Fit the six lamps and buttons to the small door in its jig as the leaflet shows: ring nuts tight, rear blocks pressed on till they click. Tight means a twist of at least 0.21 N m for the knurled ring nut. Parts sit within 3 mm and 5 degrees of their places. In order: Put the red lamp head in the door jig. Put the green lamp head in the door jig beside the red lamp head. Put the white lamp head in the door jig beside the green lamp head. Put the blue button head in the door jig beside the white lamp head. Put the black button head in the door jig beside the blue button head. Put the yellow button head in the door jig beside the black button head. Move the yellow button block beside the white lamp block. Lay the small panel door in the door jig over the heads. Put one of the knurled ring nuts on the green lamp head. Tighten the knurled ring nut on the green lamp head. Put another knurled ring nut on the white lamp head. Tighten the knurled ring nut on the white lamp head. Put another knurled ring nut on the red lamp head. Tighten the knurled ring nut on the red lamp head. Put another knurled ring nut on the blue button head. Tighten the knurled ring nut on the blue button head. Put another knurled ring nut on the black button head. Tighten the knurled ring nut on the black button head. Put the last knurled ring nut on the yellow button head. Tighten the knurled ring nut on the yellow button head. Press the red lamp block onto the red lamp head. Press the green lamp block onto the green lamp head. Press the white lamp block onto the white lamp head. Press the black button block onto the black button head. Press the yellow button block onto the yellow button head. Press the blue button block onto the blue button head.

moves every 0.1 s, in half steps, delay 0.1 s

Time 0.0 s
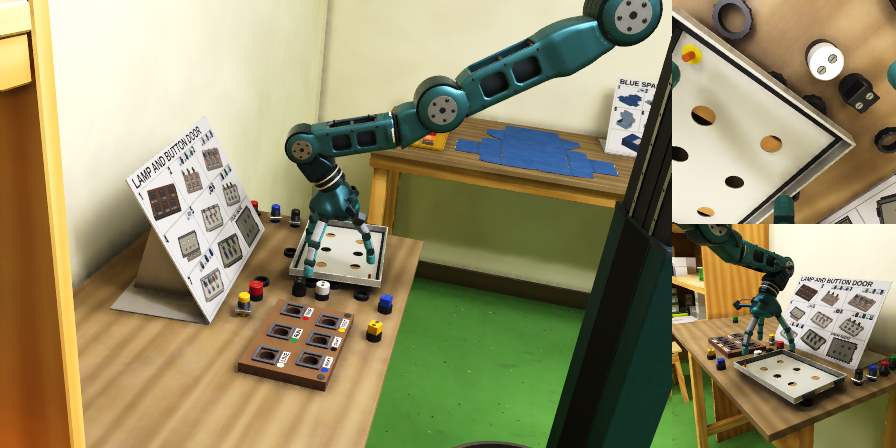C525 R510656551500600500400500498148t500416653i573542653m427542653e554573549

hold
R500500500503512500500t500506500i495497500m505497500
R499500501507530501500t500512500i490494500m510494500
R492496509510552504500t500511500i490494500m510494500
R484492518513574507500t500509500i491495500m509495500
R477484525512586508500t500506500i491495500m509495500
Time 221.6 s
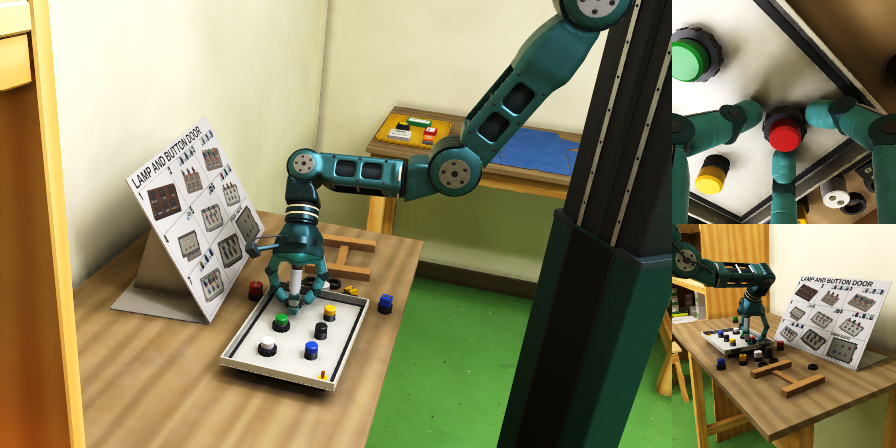C525 R495663516499600501491499600037t500473652i523513652m477513653e559593523

R499498499501386499500
R499498499501386499500
R500500500501388499500
R500500500501388499500
R501498499501386499500
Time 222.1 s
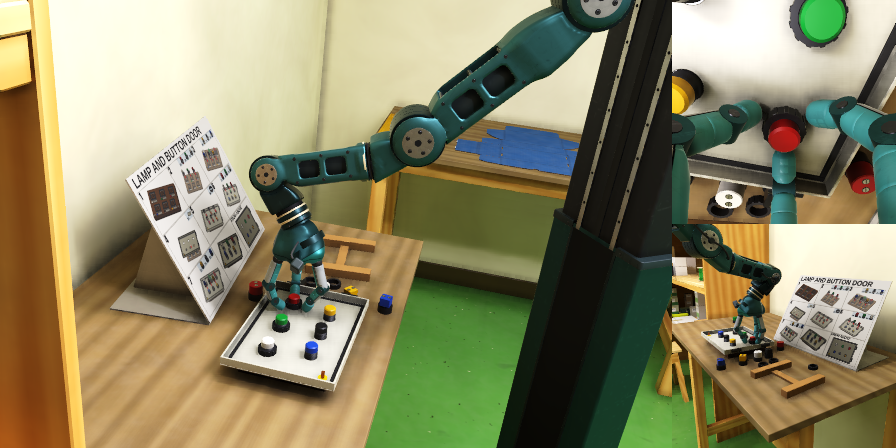C525 R495663516499600500409499541037t500473652i523513652m477514653e541580520

R499498499501386499500
R499500499503386500500
R499500499501386501500
R501500499501386501500
R501500499503386500500
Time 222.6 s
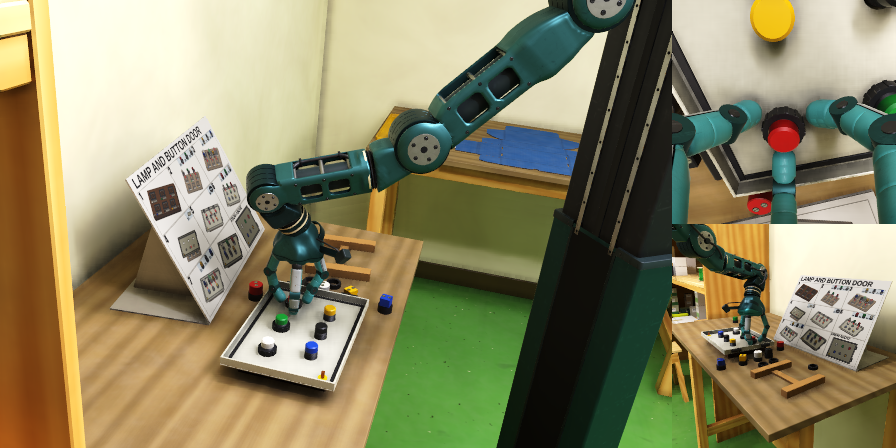C525 R494663516500600499421499439037t500473652i523513652m477514653e541580512

R500502500503386500500
R500502500501386501500
R501500499500386500500
R501500499500388500500
R500500500499386501500
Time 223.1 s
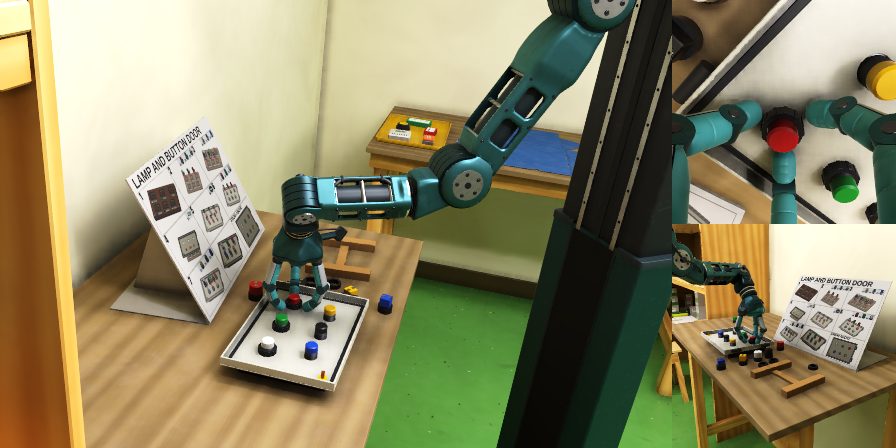C525 R495663516501600500516500401037t500473652i523513652m477514653e559593509

R501500501499386501500
R501500501500388503500
R500502500499394501500
R499502499499400501500
R497500500497426503500
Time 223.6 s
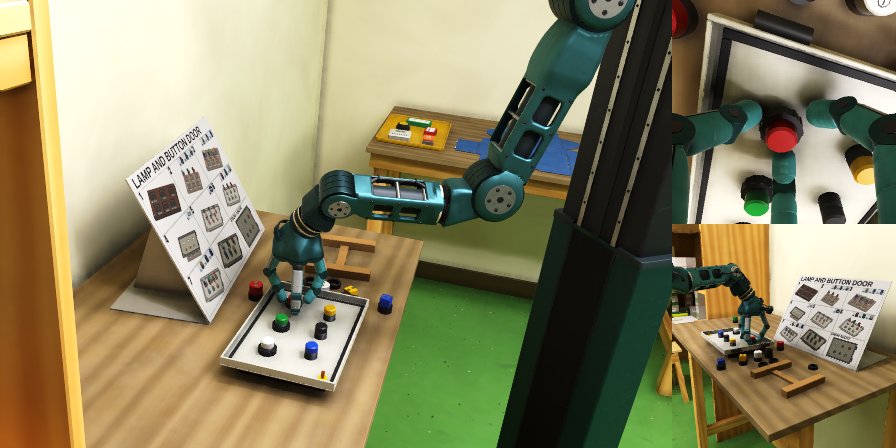C525 R495663516501600501593499463037t500473652i523513652m477514653e575599514

R499498501499464504500
hold
hold
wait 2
R500502500
R501502499
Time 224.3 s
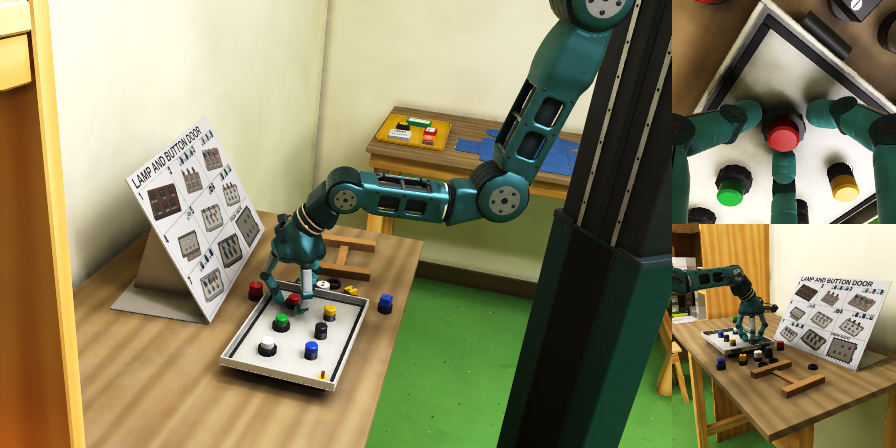C525 R494663516499600501599501487037t500473652i523513652m477513652e578600516

hold
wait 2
Rt500505500i496498500m504497500
R500500500500502497500
Rt500505500i496498500m504497500
R500502500500502500500t500500499i496498500m505497500
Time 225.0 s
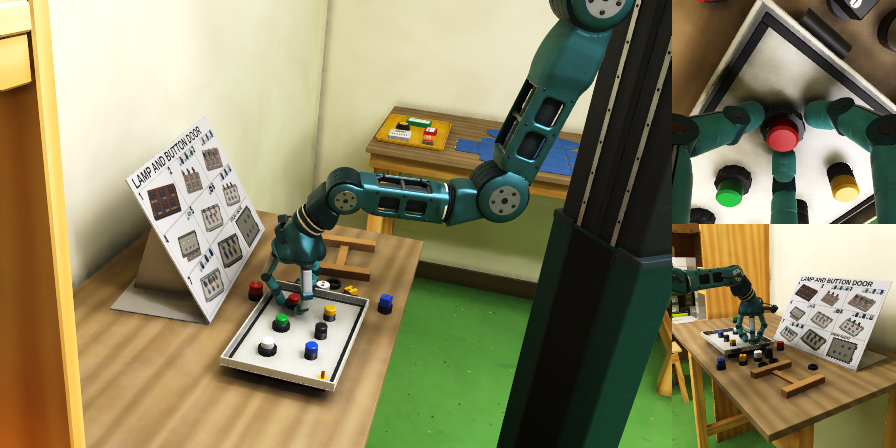C525 R495663516500600500599500486032t500476653i521512652m479512653e578600516

R501502501i499500500
R501502501500508500500t500504498i496498498m504498498
R500502500500540500500t500510497i491495495m509495495
R499502499500574500500t500515495i485491492m514492492
R499500499500596500500m514492492
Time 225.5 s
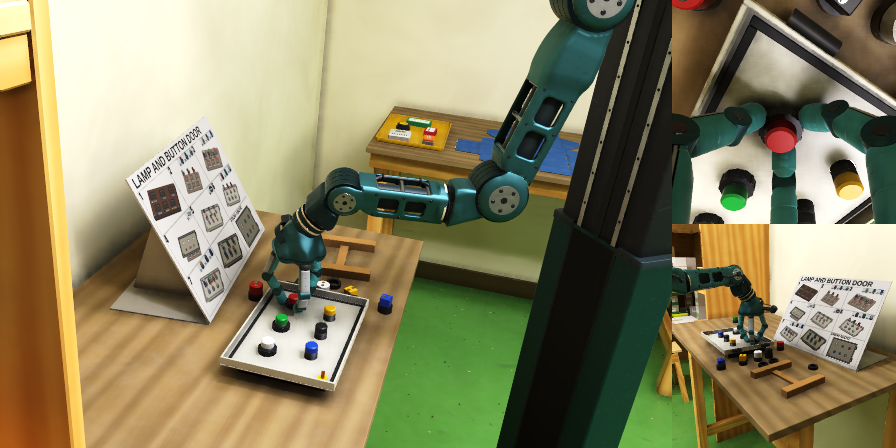C525 R495663516500600500596500473025t500477652i518510652m484509652e577600515

R500500500500608500500
R500500500500612500500t500511495i488493494
R500500500500614500500
R500500500500614500500t500511495
R500500500501614499500
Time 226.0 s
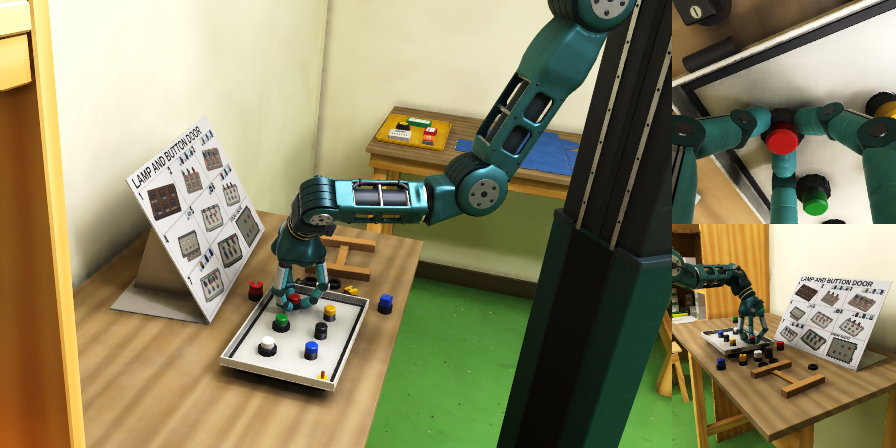C525 R495663516500600500530500405020t500481651i515509650m484509651e565595510

R500498500501612499500
R500498500500614500500
R500500500500614500500
R499498501499612499500
R500498503499612499500m514492493
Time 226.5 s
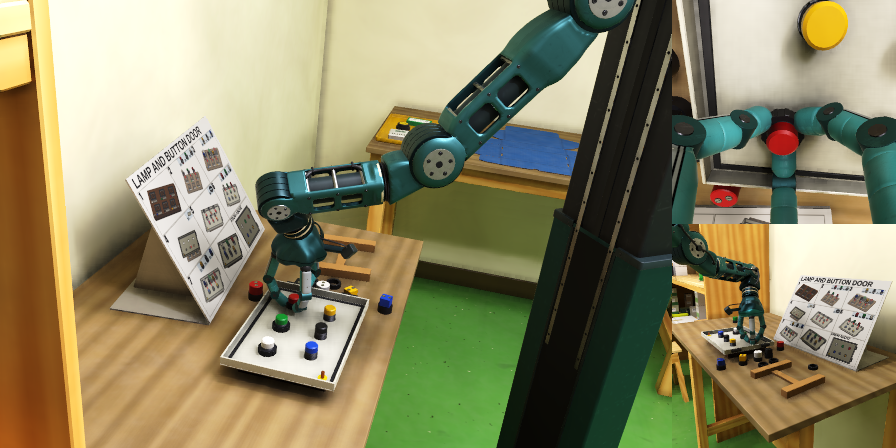C525 R495663516499600501431500428019t500481651i515508650m484509651e545583510

R501498501500614500500
R501498501500614500500
R501500501499614501500
R501500501499614501500
R501500501499612501500
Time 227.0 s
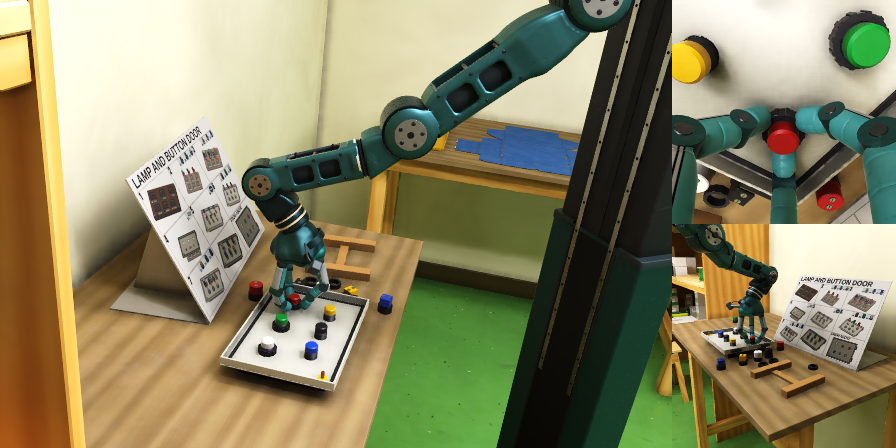C525 R494663516500600501403500526022t500481651i516509651m483510652e537577518

R501500501499614501500i486492492m516491491
R501500501499614501500
R501500501500614503500
R503500500500614503500
R503500500500614503500
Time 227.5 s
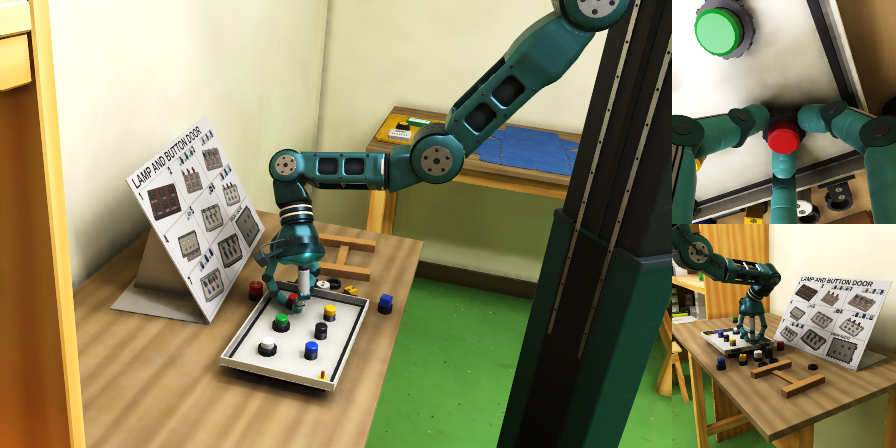C525 R494663516501600501476499597025t500479652i518510652m482510652e553589523

R503502500500614503500
R503502500500614503500
R503500500502614504500
R501498501503610503500i486492493m513494494
R500498500503602503500
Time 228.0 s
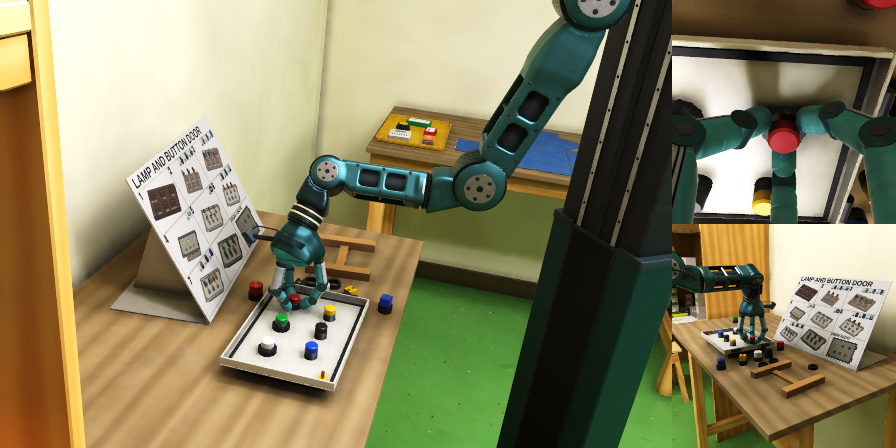C525 R495663516502600500573499568019t500481651i516509651m486508650e572598520

R500500500502584504500
R500498500503548506500
hold
Rt500512495m513492493
hold
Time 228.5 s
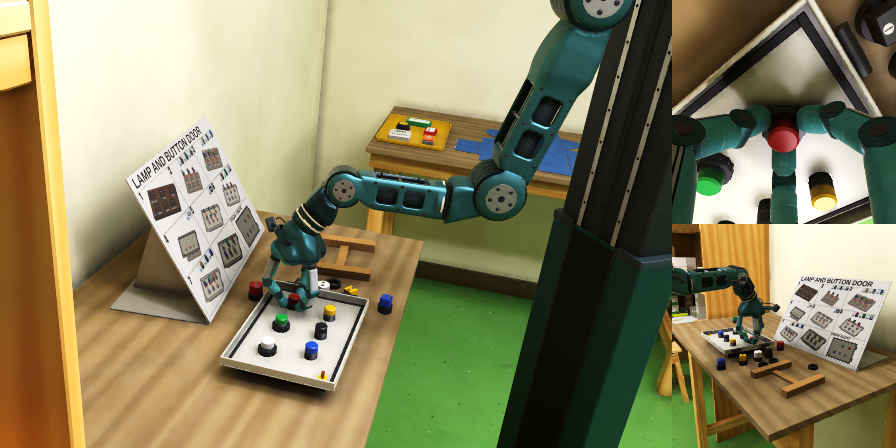C525 R495663516500600500599500514021t500480652i516510651m485509651e578600517

R499500501
Rt500512495i487492493m513493493
R499498501t500505498i494496497m506496497
R500496500t500500499i499500500m501500500
R500496500500498500500t500500499i500500499m500500499
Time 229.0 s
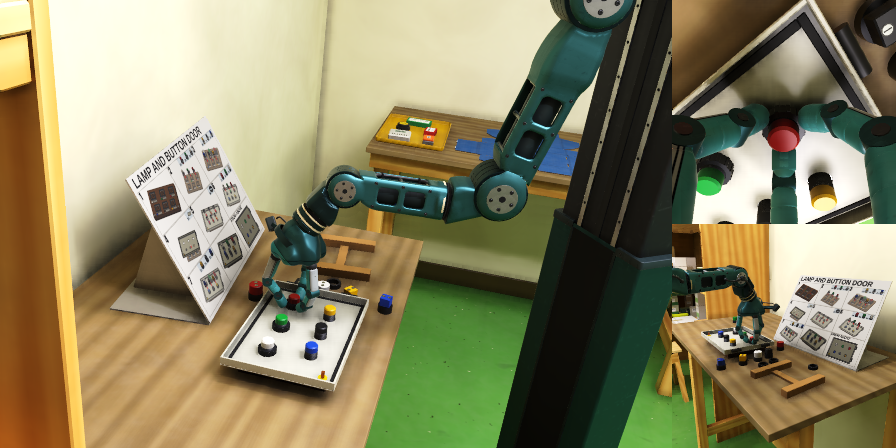C525 R495663516500600500599500515024t500479653i518510652m483510652e578600517

Rt500500499i500500499m500500499
Rt500500499i500500499m500500499
R499498501500498500500t500498500i502501500m498501500
R500498500500472500500t500496500i503502500m495503500
R501500501501434499500i504502500m495503500
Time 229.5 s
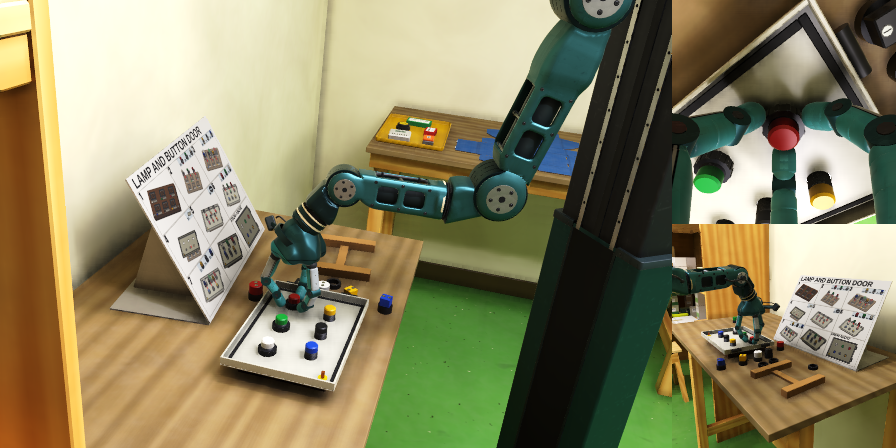C525 R495662516500600500599500516030t500476652i521512652m481511652e578600517

R501500501501410499500t500498500i502501500
R499500501499400499500m499501500
R499500501499394499500
R497500500500392500500
R497500500500394500500
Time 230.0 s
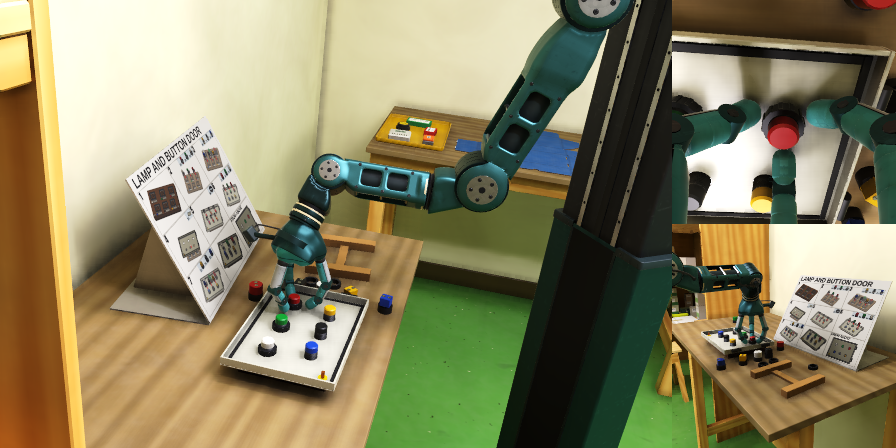C525 R495662516500600501556499583038t500473652i523514652m476514652e570598520

R500500500499394499500
R500500500500394497500
R499500501500394497500
R499500501501394499500
R500500500500394500500
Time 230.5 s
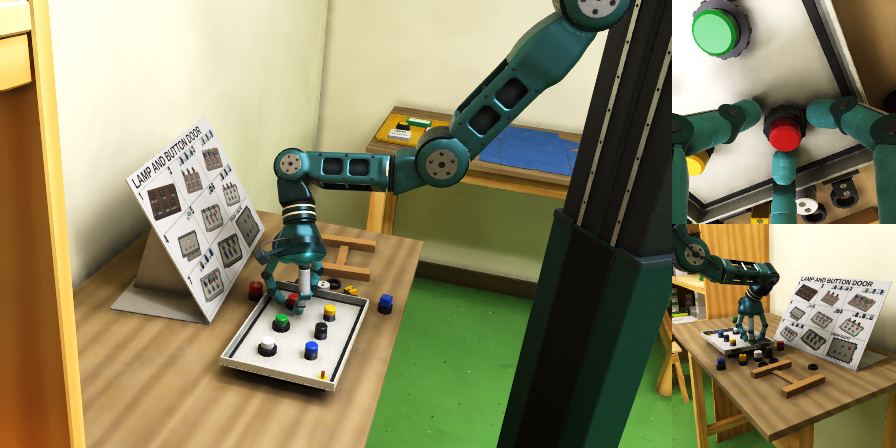C525 R495663516500600501461499592038t500473652i523514652m476514652e551588523

R500500497501394499500
R500500497501392499500
R499498499501392499500
R500500500501394499500
R500500500501394499500
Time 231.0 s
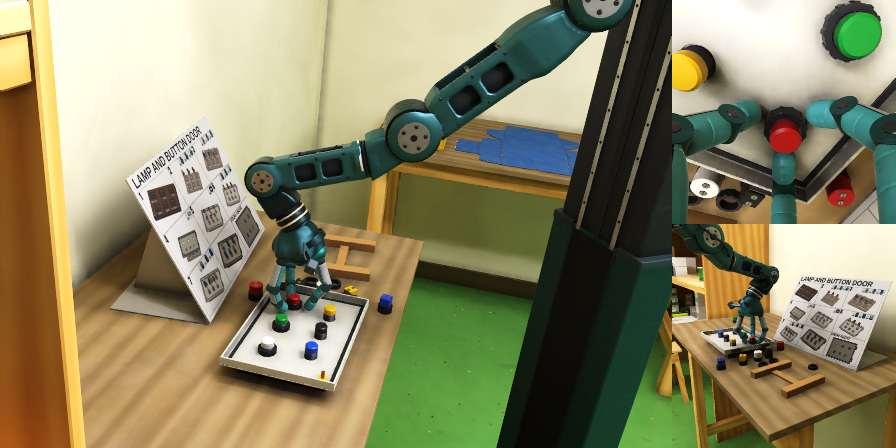C525 R495663516499600500401499516038t500473652i523514652m476514652e537577517

R501500499500394500500
R501500499500416500500
R501500499503456500500
hold
hold
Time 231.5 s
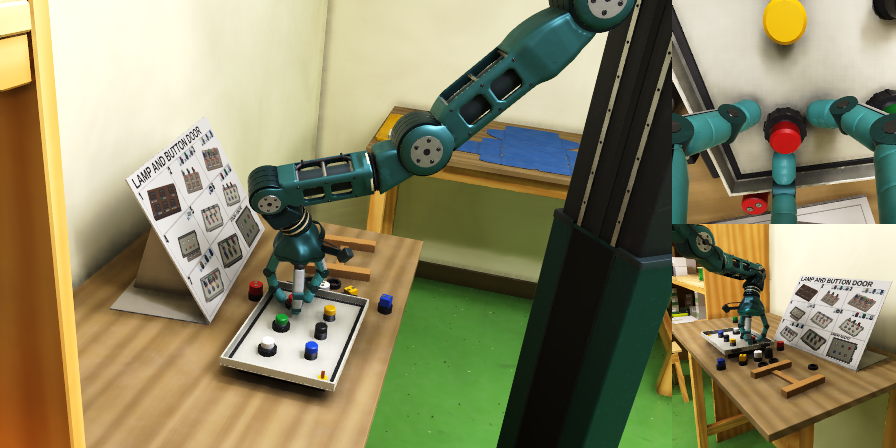C525 R495662516500600500419500441038t500473652i523514652m476514652e542581511

hold
hold
Rt500505500i497498500m503498500
R499502499
Rt500505500i497498500
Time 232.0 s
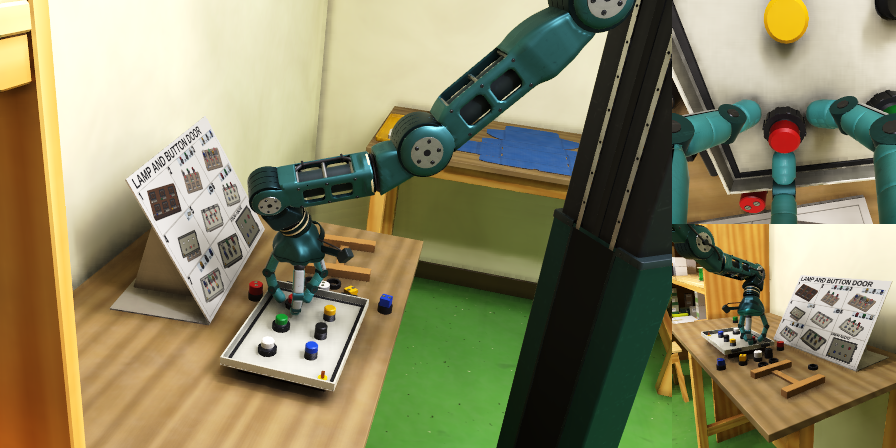C525 R495663516500600501420500441037t500473652i523513652m477513652e542581511

R497500500500502500500t500505500i497498500m503498500
Rt500499500i497498500m503498500
R500500500499510501500t500499500i497498500
R500500500499546501500i496498500m504498500
R500502500500584500500i496498500
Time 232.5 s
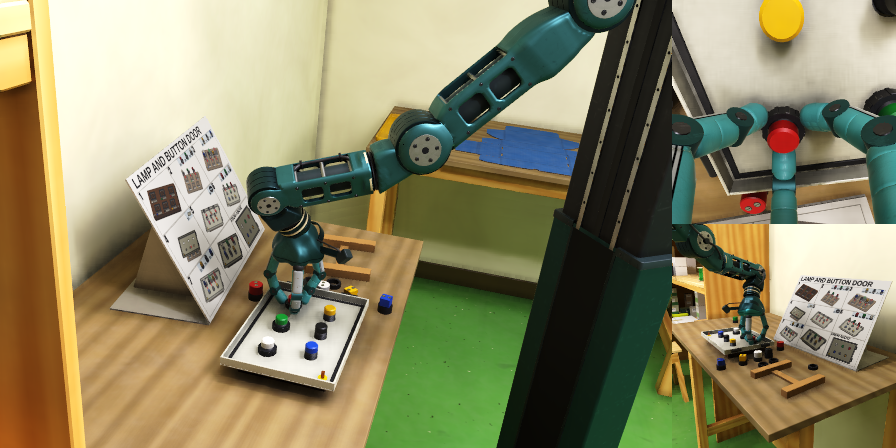C525 R494663516500600501418500443027t500477652i519511652m481511652e541580511

R500502500499602499500i496498500m504498500
R501502501499608499500t500506498i495497497m505497497
R503502503500608500500t500511496i489494494m511493494
R501502501499606501500t500515494i485491491m516491491
R503500500499606501500t500512495
